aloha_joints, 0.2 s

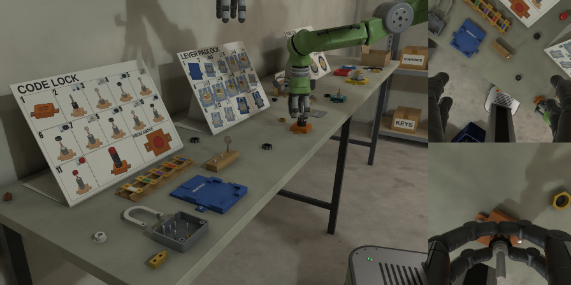R joints -20 -8 70 20 31 -101 129, 487 -52 46, -3 -1 -100, 20 -98 0, 0, tips 18 -8 130, 18 5 130, -18 17 131, -18 -17 130. L joints 8 56 46 12 119 149 -141, 671 280 403, 0 0 -100, 31 -95 0, 126, tips 18 74 147, 18 -74 147, -18 -74 147, -18 74 147. Torso joints 826. Base. Camera 494 1205 455, 21 -90 -38, -97 -23 0
[0.137, 0.983, 0.796, 0.202, 2.077, 2.596, -2.459, 1.00, 0.018, 0.074, 0.147, 0.018, -0.074, 0.147, -0.018, -0.074, 0.147, -0.018, 0.074, 0.147, -0.344, -0.145, 1.227, 0.344, 0.544, -1.756, 2.251, 0.00, 0.018, -0.008, 0.130, 0.018, 0.005, 0.130, -0.018, 0.017, 0.131, -0.018, -0.017, 0.130, 0.826, 0.000, 0.000, 0.000]

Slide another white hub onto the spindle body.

[0.137, 0.983, 0.795, 0.202, 2.077, 2.596, -2.459, 1.00, 0.018, 0.074, 0.147, 0.018, -0.074, 0.147, -0.018, -0.074, 0.147, -0.018, 0.074, 0.147, -0.343, -0.146, 1.222, 0.346, 0.539, -1.747, 2.246, 0.00, 0.018, -0.007, 0.130, 0.018, 0.003, 0.129, -0.018, 0.014, 0.129, -0.018, -0.014, 0.129, 0.826, 0.000, 0.000, 0.000]
